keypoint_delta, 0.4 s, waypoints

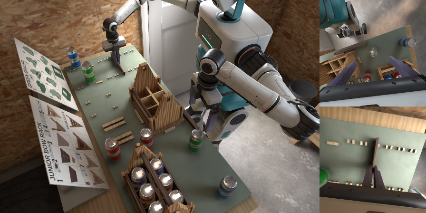R -263 932 1096, 0 100 0, 87 0 49, 7. L 154 691 513, 0 100 0, 32 0 -95, 128. Base. Camera 967, 0 78 62, 100 0 0

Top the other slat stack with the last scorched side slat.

R529448485506500503494500496 L500500500 B500500500
